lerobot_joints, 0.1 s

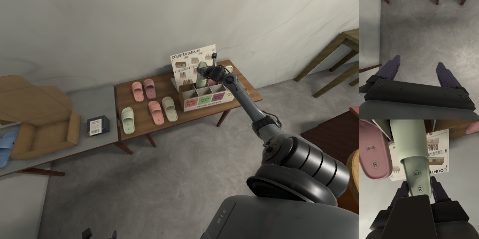R joints -1 46 23 91 -23 -43 -125, 558 -692 1043, 74 -48 -47, 55 84 0, 59. L joints -29 7 0 133 31 -83 121, 326 328 867, 35 14 -93, -48 -82 -30, 94. Torso joints 470. Base. Head -49 60. Camera 204 -50 1586, 33 -37 -87, -75 -66 0
{"right_j1.pos": -1.3, "right_j2.pos": 45.7, "right_j3.pos": 23.1, "right_j4.pos": 91.4, "right_j5.pos": -22.5, "right_j6.pos": -42.8, "right_j7.pos": -125.3, "right_grip.pos": 63, "left_j1.pos": -28.9, "left_j2.pos": 6.8, "left_j3.pos": -0.2, "left_j4.pos": 133.0, "left_j5.pos": 30.7, "left_j6.pos": -83.1, "left_j7.pos": 120.8, "left_grip.pos": 100, "t1.pos": 469.6, "forward.pos": 0.0, "left.pos": 0.0, "turn_left.pos": 0.0, "pan.pos": -48.6, "tilt.pos": 60.2}

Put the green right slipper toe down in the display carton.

{"right_j1.pos": -2.5, "right_j2.pos": 44.8, "right_j3.pos": 19.8, "right_j4.pos": 88.5, "right_j5.pos": -16.5, "right_j6.pos": -39.0, "right_j7.pos": -127.9, "right_grip.pos": 60, "left_j1.pos": -28.9, "left_j2.pos": 6.6, "left_j3.pos": -0.1, "left_j4.pos": 132.8, "left_j5.pos": 30.7, "left_j6.pos": -82.8, "left_j7.pos": 120.6, "left_grip.pos": 100, "t1.pos": 471.1, "forward.pos": 0.2, "left.pos": -0.1, "turn_left.pos": 0.0, "pan.pos": -48.5, "tilt.pos": 60.2}
